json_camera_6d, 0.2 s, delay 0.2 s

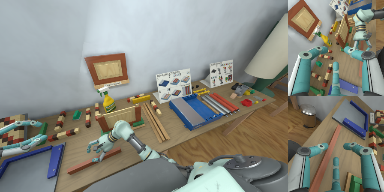R -290 335 558, -73 67 14, -41 -59 70, 47, tips 0 -32 147, 27 16 146, -27 16 147. L -417 149 381, 49 -11 86, 83 37 -42, 49, tips 0 33 147, 28 -16 147, -28 -17 147. Base. Head -21 40. Camera 711, 0 -77 -64
{"right": {"position": [-0.290, 0.335, 0.558], "rotation": [-0.550, -0.450, -0.703, -0.409, -0.590, 0.697], "gripper": 0.047, "thumb": [0.000, -0.032, 0.147], "index": [0.027, 0.016, 0.146], "middle": [-0.027, 0.016, 0.147]}, "left": {"position": [-0.417, 0.149, 0.381], "rotation": [0.269, -0.924, -0.271, 0.828, 0.366, -0.425], "gripper": 0.049, "thumb": [0.000, 0.033, 0.147], "index": [0.028, -0.016, 0.147], "middle": [-0.028, -0.017, 0.147]}, "base": [0.000, 0.000, 0.000], "head": [-0.366, 0.696]}

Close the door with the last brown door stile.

{"right": {"position": [-0.306, 0.361, 0.571], "rotation": [-0.544, -0.459, -0.702, -0.409, -0.585, 0.700], "gripper": 0.047, "thumb": [0.000, -0.032, 0.146], "index": [0.027, 0.016, 0.146], "middle": [-0.027, 0.016, 0.147]}, "left": {"position": [-0.417, 0.149, 0.381], "rotation": [0.270, -0.924, -0.271, 0.828, 0.366, -0.424], "gripper": 0.050, "thumb": [0.000, 0.034, 0.147], "index": [0.027, -0.016, 0.146], "middle": [-0.029, -0.017, 0.147]}, "base": [0.000, 0.000, 0.000], "head": [-0.365, 0.696]}
